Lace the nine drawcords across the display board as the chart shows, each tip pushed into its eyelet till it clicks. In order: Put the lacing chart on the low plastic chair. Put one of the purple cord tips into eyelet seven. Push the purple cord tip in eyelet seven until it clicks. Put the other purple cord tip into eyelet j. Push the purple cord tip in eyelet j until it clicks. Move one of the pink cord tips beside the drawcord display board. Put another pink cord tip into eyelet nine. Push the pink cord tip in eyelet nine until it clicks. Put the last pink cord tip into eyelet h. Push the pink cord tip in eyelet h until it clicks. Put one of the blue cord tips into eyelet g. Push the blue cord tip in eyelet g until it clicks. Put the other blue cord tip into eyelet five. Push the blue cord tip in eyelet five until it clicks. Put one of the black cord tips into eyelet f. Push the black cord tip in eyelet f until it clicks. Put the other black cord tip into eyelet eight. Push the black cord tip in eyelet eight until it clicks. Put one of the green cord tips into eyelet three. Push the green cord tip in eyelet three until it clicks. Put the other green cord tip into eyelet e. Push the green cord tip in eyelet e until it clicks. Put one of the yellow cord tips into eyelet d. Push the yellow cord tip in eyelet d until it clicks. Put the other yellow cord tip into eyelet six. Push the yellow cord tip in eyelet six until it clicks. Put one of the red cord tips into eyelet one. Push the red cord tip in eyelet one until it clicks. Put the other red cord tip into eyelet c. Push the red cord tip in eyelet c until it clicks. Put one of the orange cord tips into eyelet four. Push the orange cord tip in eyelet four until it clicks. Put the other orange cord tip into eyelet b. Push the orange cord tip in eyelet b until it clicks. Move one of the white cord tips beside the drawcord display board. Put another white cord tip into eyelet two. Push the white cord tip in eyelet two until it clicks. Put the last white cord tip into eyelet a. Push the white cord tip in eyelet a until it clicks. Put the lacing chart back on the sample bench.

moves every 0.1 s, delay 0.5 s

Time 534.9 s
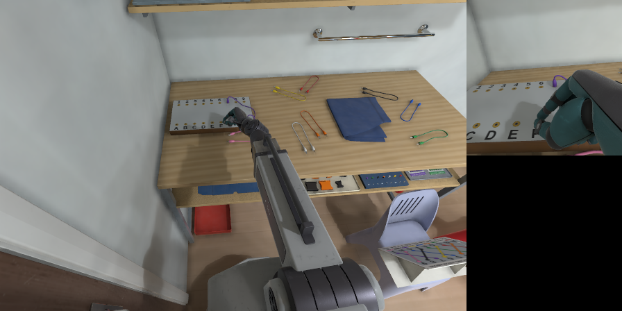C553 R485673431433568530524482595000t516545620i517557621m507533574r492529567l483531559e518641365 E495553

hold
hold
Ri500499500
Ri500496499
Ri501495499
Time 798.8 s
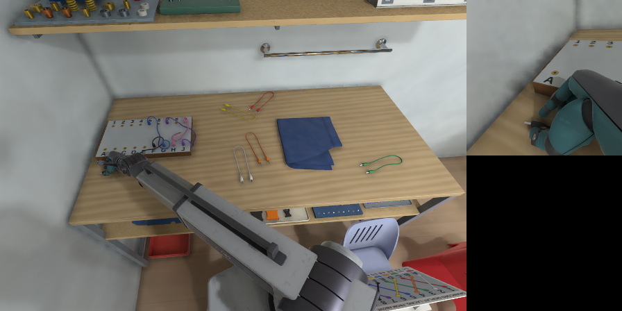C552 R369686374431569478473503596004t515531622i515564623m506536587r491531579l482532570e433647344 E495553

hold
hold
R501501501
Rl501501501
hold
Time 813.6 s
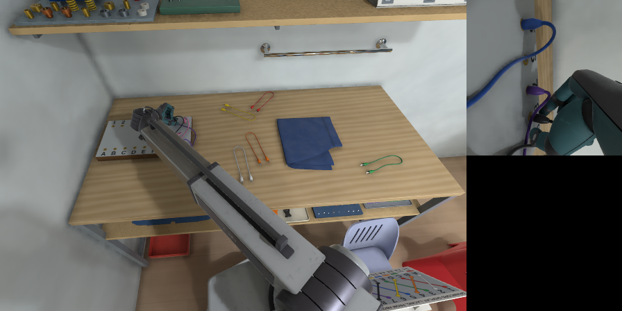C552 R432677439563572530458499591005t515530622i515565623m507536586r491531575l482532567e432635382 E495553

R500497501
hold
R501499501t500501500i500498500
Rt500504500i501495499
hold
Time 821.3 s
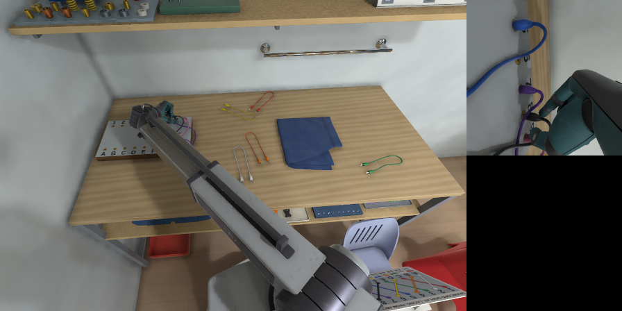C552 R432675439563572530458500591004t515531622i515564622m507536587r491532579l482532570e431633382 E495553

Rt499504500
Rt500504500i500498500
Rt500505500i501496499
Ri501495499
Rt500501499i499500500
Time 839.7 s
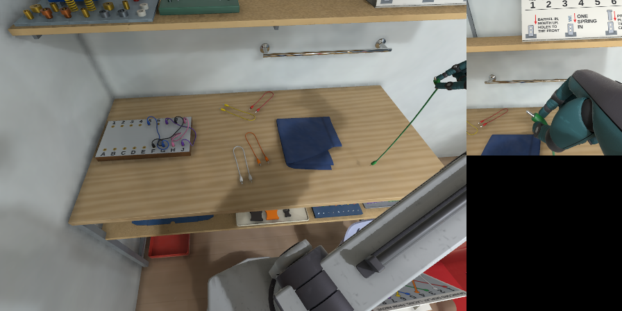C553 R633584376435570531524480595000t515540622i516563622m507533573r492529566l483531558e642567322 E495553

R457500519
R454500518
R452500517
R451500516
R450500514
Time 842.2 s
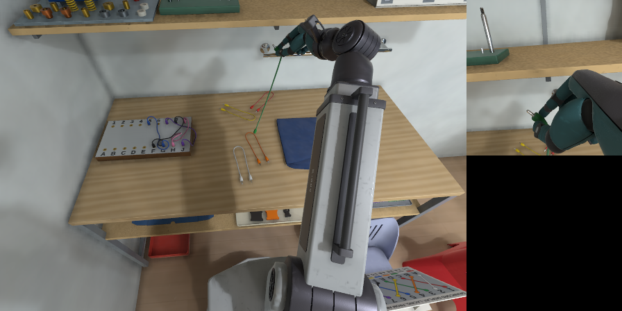C552 R533577407434568532525479595000t515540621i516563622m507533573r492529566l483531558e557564344 E495553

Rt500505499i501494499
hold
hold
R478500505
R454500508
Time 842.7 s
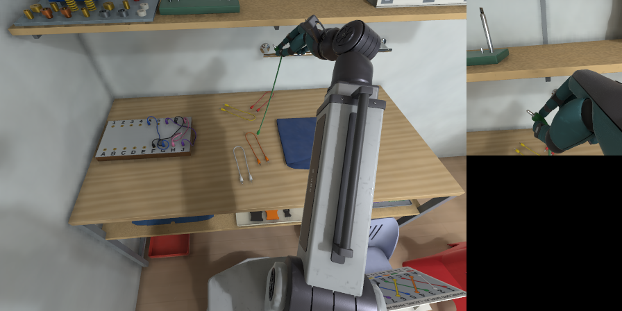C552 R533577407434568532525479595000t515540621i516563622m507533573r492529566l483531558e557564344 E495553

R445501506
R446500503
R447500500
R447500498
R447500494
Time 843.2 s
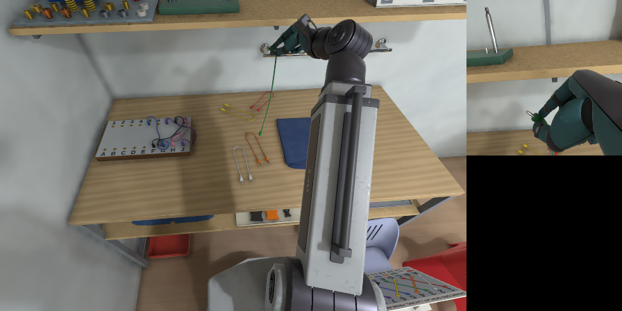C553 R522581406434568532524479595000t515540622i516563622m507533573r492529566l483531558e549568342 E495553

R447500491
R449500488
R450500485
R451500482
R452500480
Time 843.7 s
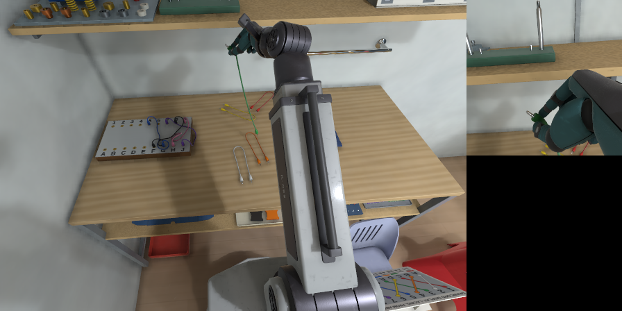C552 R493577408435569532525479595000t515540622i516563622m507533573r492529566l483531558e526564344 E495553

R455500479
R456500480
R455500484
R453500489
R452500492
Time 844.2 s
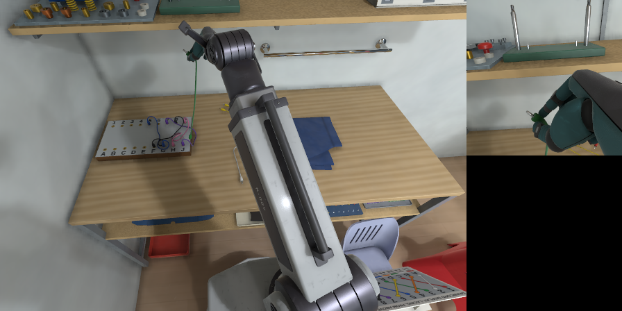C552 R465577399435569533525479594000t515540622i516563622m507533573r492529566l483531558e503564337 E495553

R451500493
R450500494t501506497i500495499
R450500493
R450499492
R451499492
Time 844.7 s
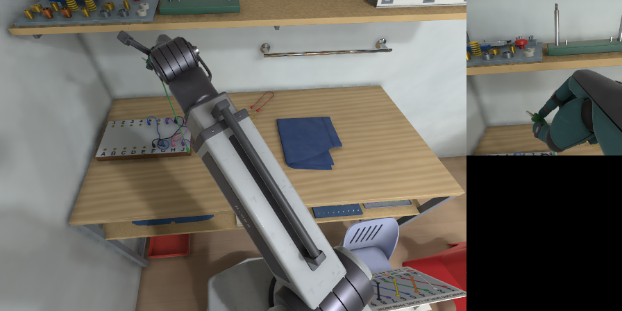C553 R438582386435569532525479595000t515540622i516563622m507533573r492529566l483531558e482567327 E495553

R451500492
R451500490t501504499i501494499
R451500489
R452499489
R455499488
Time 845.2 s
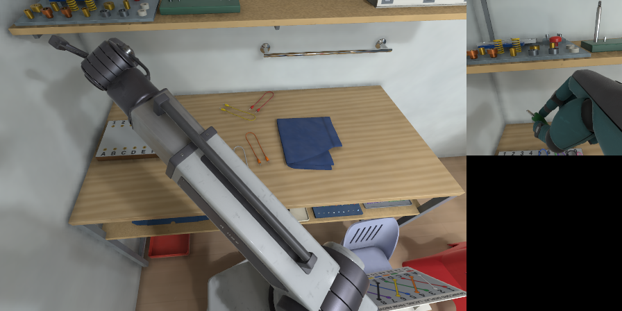C552 R410577385435569533525479594000t515541621i516564622m507533573r492529566l483531558e457562328 E495553

R458500488t501507498i501494499
R462500489
R467499491
R472499492
R477500493
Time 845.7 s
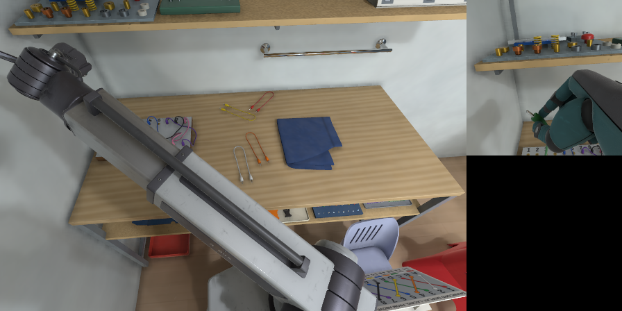C553 R383581374435569533525478595000t515540621i516563622m507533573r492529566l483531558e432565321 E495553

R481500494
R485500495
R489499496499499501500
R493499497
R497499500
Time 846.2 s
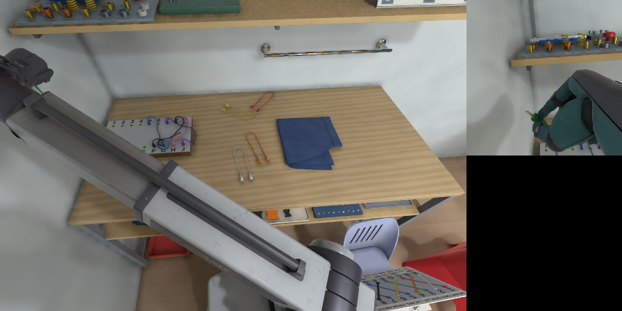C553 R365582368435569533524478595000t515540622i516562622m507533573r492529566l483531558e415564316 E495553

hold
hold
R501500501
hold
hold
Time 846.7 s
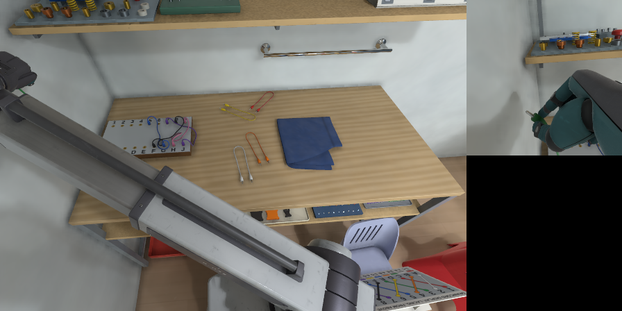C553 R359582366434568532524479595000t515540622i516562622m507533573r492529566l483531558e410564315 E495553

R501504502
R502511502
R502520502499500499500
R503528502499500498500
R510535505499499498500
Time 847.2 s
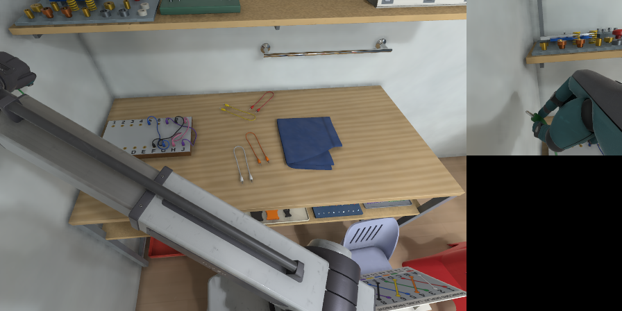C553 R358582366434568531524479595000t515540622i516562622m507533573r492529566l483531558e410564315 E495553

R518539508498499497500
R529535511497499496500t501508498i500494499
R537528513497498496500
R543522516497498496500
R545519517497498495500
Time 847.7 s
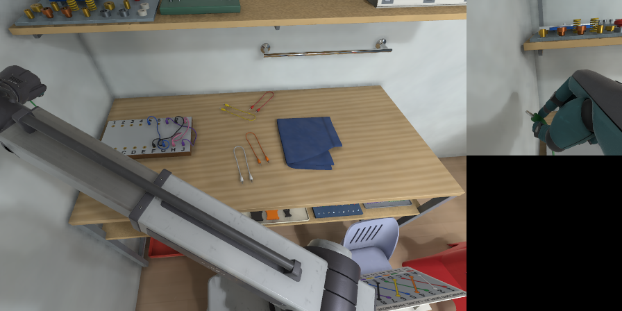C553 R360594367435570530523480595000t515540622i516562622m507533573r492529566l483531558e412574316 E495553

R545520517496498494500
R544522517496498493500
R542523516496497492500
R542525516496497492500
R541526516496497492500
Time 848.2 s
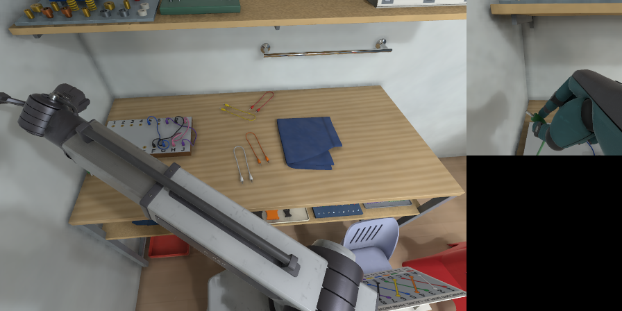C553 R380610374440576525518483597000t515540622i516562622m507533573r492529566l483531558e430585322 E495553

R540526516496496491500
R540528516496496491500
R540529516496496491500
R538530515496496490500
R536532514496496489500
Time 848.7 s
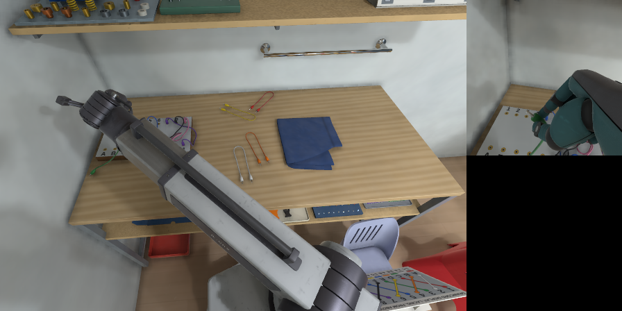C553 R404624382450585516511488599000t515540622i516562622m507533573r492529566l483531558e449591331 E495553

R525536509496495488500
R512540503496494487500
R495540492496494488500
R481537482497495490500
R474534476497496491500
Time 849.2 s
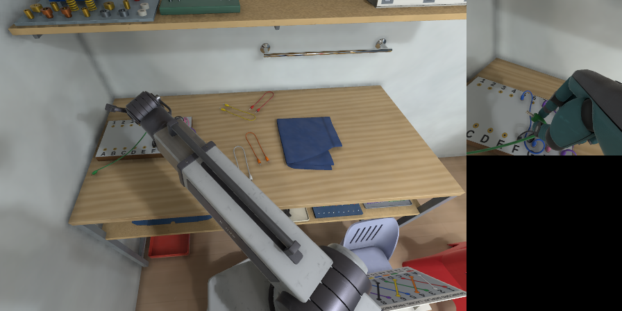C552 R425636393465594506501494600000t515540622i516562622m507533573r492529566l483531558e463596344 E495553

R471533474497496491500
R471533474498495492500
R472533475498495493500
R475533477498496494500t502509497
R478533480499497495500
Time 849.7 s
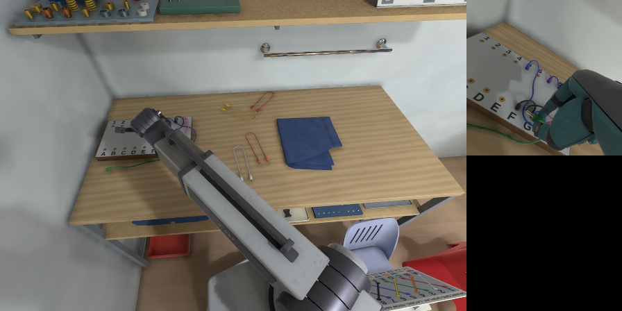C552 R422658386485599497490502600000t515540622i516562622m507533573r492529566l483531558e454609343 E495553

R485530487499498496500
R492526493
R497519497499499499500
R500512500
R501506501
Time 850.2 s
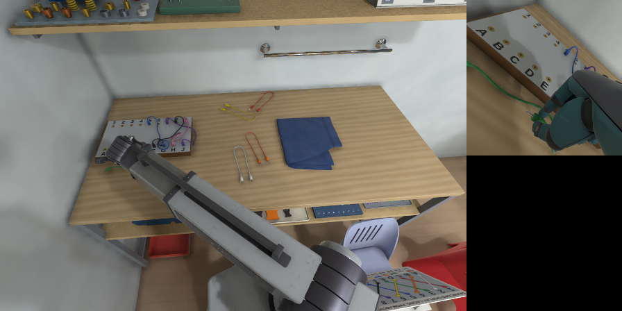C552 R406679372500600494483506598000t516541622i516562622m507533573r492529566l483531558e437623335 E495553

R501502501t500508496i501494499
hold
hold
hold
Ri501495499
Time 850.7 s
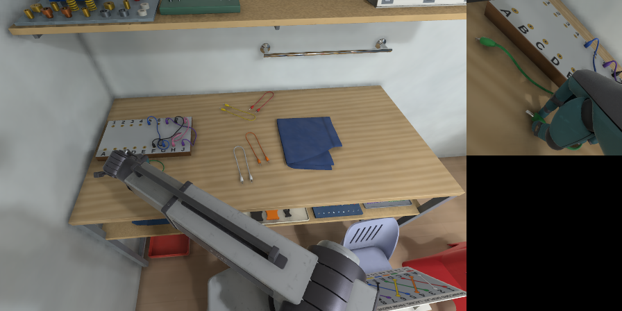C552 R405686370502600493482507598000t516541622i516563622m507533573r492529566l483531558e434630334 E495553

Rt500503499i500498500r500500499
Rt500499500i499500500r500500501l501500500
Ri500501500r499500500l500500499
Rt500499500r500500499l499500500
Rt500499500i500501500r500500499l500500501
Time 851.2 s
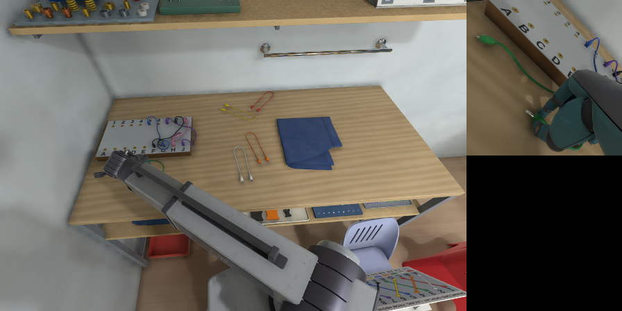C552 R405686370502600493482507598000t515541622i516563622m507533573r492529566l483531558e434630334 E495553

Rt500498500i500502500l500500501
Rt500496500i499504501
Rt500497500
Rt500495500i499501500m500500505r500500503l501500504
hold
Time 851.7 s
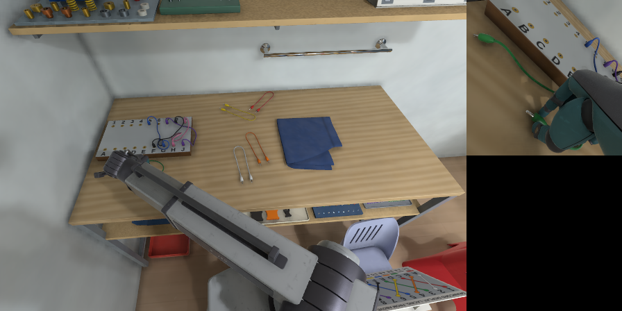C553 R405691366502600493482507598000t515539622i516564623m507533573r492529566l482531558e434635330 E495553

Ri500499500m500501503r500500503
Rm500501502r500501502l500500502
Rl500500502
hold
Rm500500501
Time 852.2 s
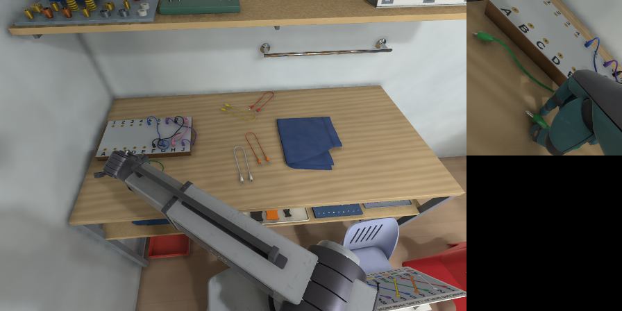C553 R405691366502600493482507598001t515533622i515567623m507532576r492529569l483531561e434635330 E495553

hold
hold
hold
R501499500
hold
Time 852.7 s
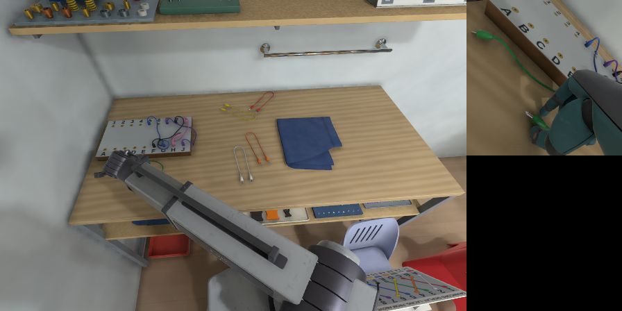C552 R405686370502600493482507598002t515532622i515567623m507533578r492530571l483531563e434630334 E495553

Rt500499500i500499500m500501503r499500503l500500502
Ri500498500m500501504r499501503l500501506
Rm500502506
Rt500499500m500502505r500501503l500501505
Ri500499500m500502504r500501502
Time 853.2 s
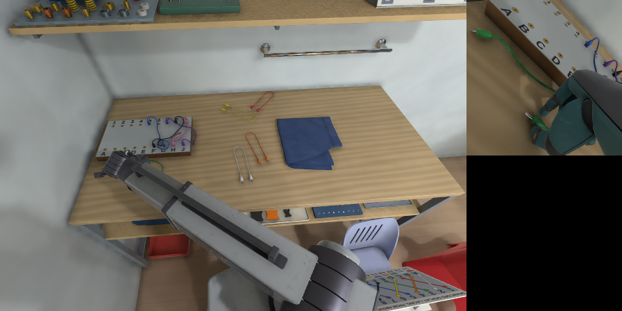C552 R405686370502600493482507598002t515532622i515567623m507533579r492530571l483531563e434630334 E495553

Rr500500502
Rl500501502
Rr500500501
hold
hold
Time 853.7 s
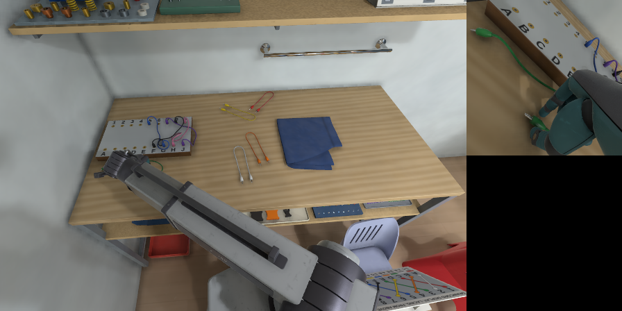C552 R405686370502600493482507598004t515531622i515565623m507536585r491531577l482531568e434630334 E495553

hold
hold
hold
hold
hold
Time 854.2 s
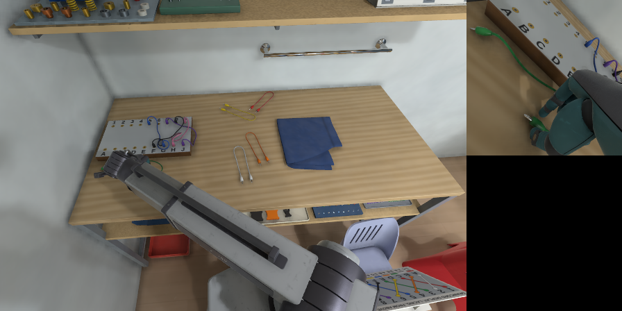C552 R405686370502600493482507598004t515531622i515564622m507536586r491532578l482532570e434630334 E495553

hold
hold
hold
hold
hold
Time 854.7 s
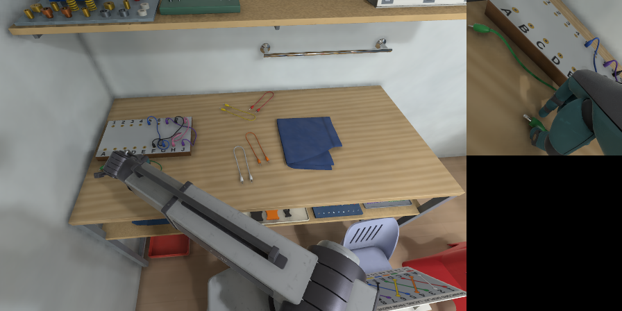C552 R405686370502600493482507598004t515531622i515564622m507536586r491532578l482532570e434630334 E495553

hold
hold
hold
hold
hold
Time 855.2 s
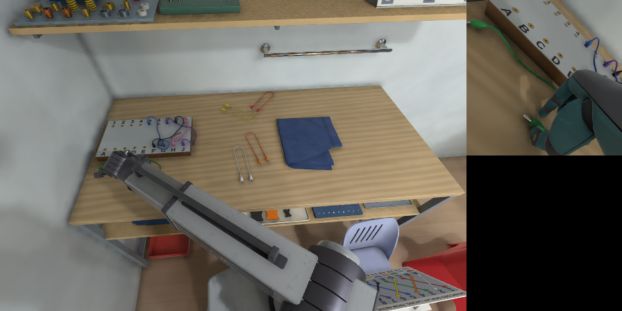C552 R405686370502600493482507598004t515531622i515564622m507536586r491532578l482532570e434630334 E495553

hold
hold
hold
hold
hold
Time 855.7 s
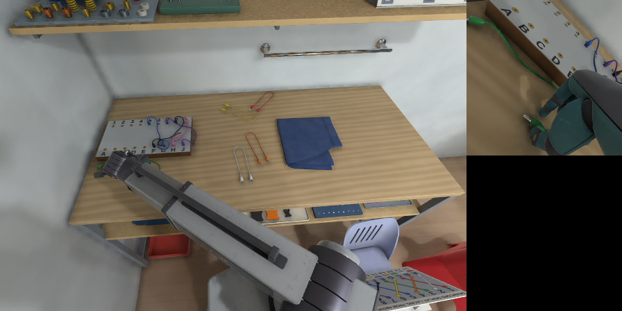C552 R405686370502600493482507598004t515531622i515564622m507536586r491532578l482532570e434630334 E495553

hold
hold
hold
hold
hold
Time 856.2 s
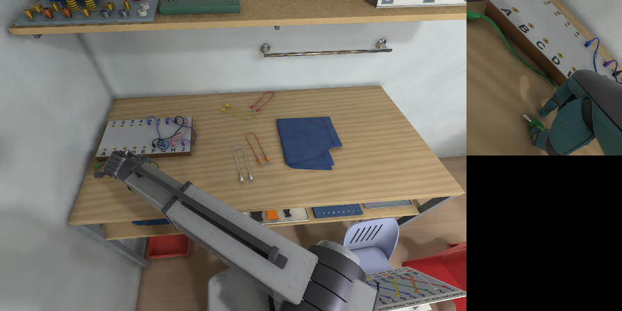C552 R405686370502600493482507598004t515531622i515564622m507536586r491532578l482532570e434630334 E495553

hold
hold
hold
hold
hold
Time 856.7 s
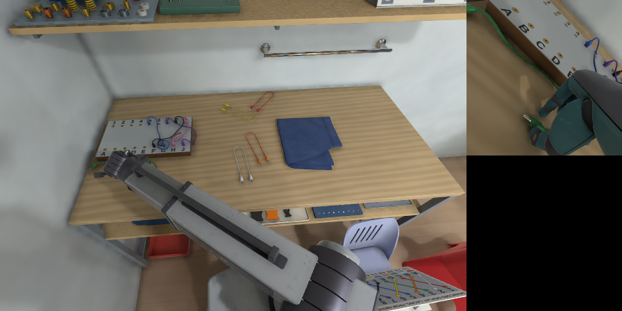C552 R405686370502600493482507598004t515531622i515564622m507536586r491532578l482532570e434630334 E495553

hold
hold
hold
hold
hold
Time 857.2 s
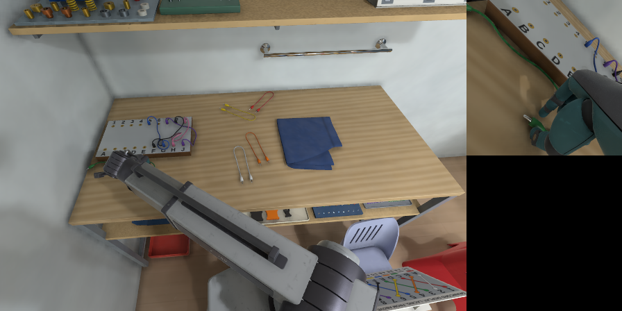C552 R405686370502600493482507598004t515531622i515564622m507536586r491532578l482532570e434630334 E495553

hold
hold
hold
hold
hold
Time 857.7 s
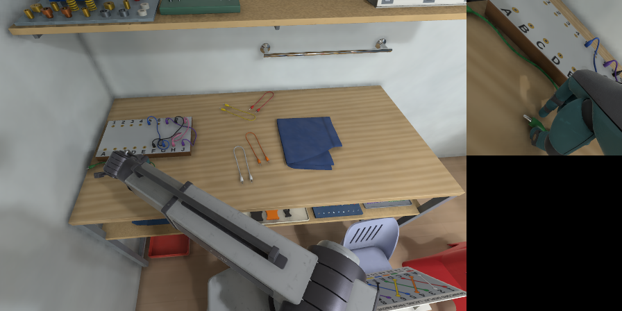C552 R405686370502600493482507598004t515531622i515564622m507536586r491532578l482532570e434630334 E495553

hold
R501495501
R501489501500500501500
R503484502500500504500
R505482502499501507500
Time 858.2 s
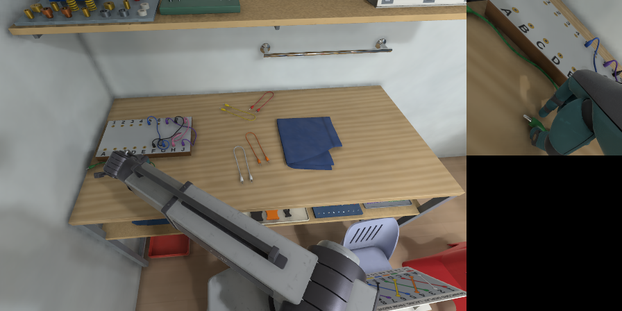C552 R405686370502600493482507598004t515531622i515564622m507536586r491532578l482532570e434630334 E495553

R508485502498501511500
R511490503498501514500
R512494503498501516500
R512498503498501517500
R512500503498501517500
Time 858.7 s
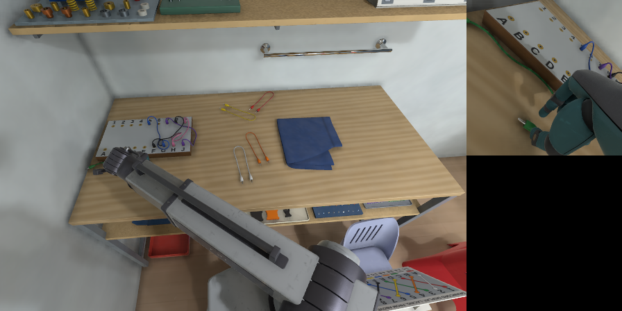C552 R406680370496600492482507598004t515531622i515564622m507536586r491532578l482532570e437625334 E495553

R512501503498501517500
R512502503497501517500
R512503502497501517500
R512503503498501517500
R512504503498501516500
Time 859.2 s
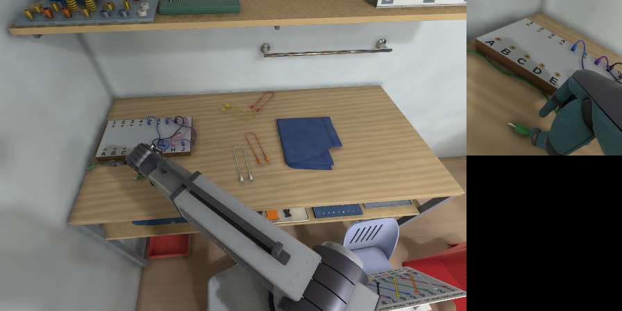C553 R411681368465593488481505598004t515531622i515564622m507536586r491532578l482532570e454631331 E495553

R510503503498501513500
R508502502499500511500
R506502502499500508500
R504501502499500505500
R502501501
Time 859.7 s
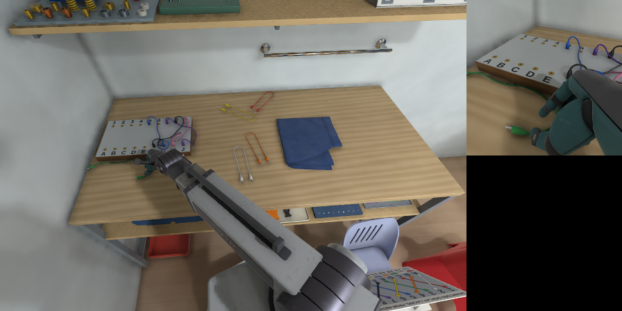C552 R415678372440578486482504598004t515531622i515564622m507536586r491532578l482532570e471634335 E495553

hold
hold
hold
hold
R495502499
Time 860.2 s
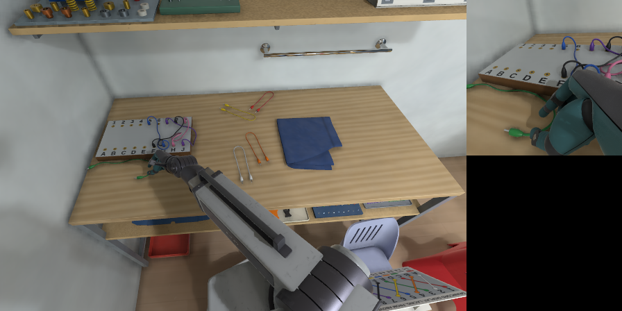C552 R417679372430570484482503598004t515531622i515564622m507536586r491532578l482532570e476639335 E495553

R488505497500499501500
R483509494500498501500
R480511493500497500500
R482512494
R487512496
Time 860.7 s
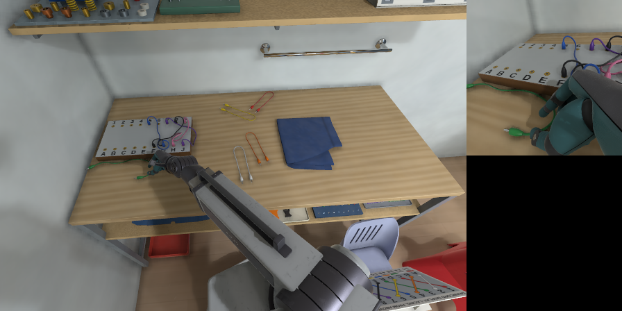C552 R416679372430570484482504598004t515531622i515564622m507536586r491532578l482532570e475639335 E495553

R493509498
R498506500
R500502501500499501500
R500500501
hold
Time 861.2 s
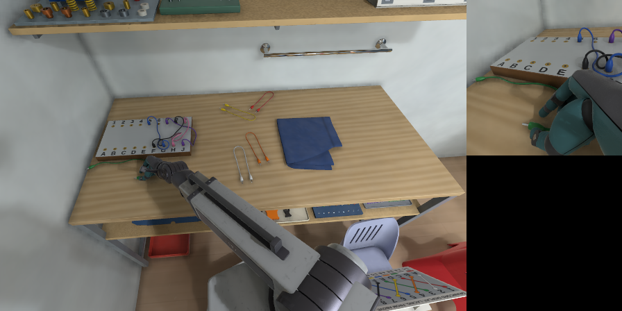C552 R407685368430570482478503598004t515531622i515564622m507536586r491532578l482532570e467644334 E495553

hold
hold
R501500501
R501501501
hold
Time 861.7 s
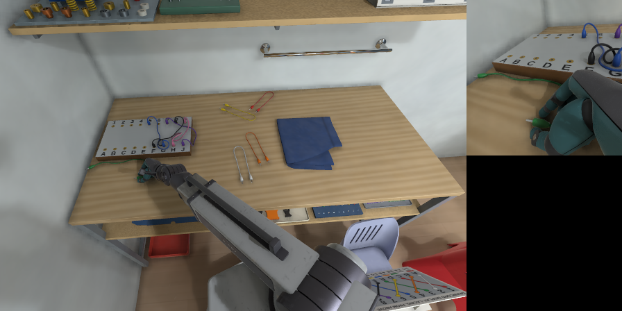C552 R406687368430569482478503597004t515531622i515564622m507536586r491532578l482532570e467646334 E495553

R501501501
hold
Rt499501500i500498500
R500501501t499504500i501495499
hold
Rt499505500
R501501501t499505500i500503501
Ri499504501
Rt498505500
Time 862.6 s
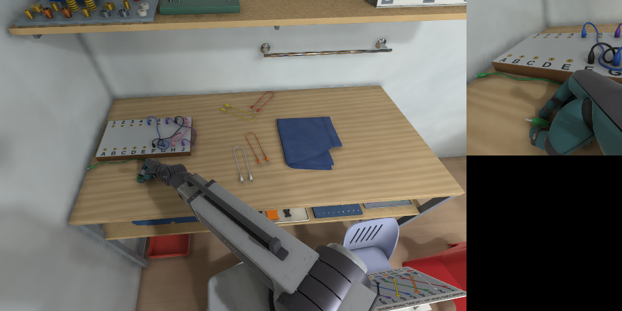C553 R406692364430569481477503597003t516532622i516562622m507536586r491532578l482532570e467651331 E495553

Rt498505500i500498500
Rt498505499i501496499
Rt498506499
Rt498505498r500500499
Rt499509496i501493498m500498496r500499496l501499497
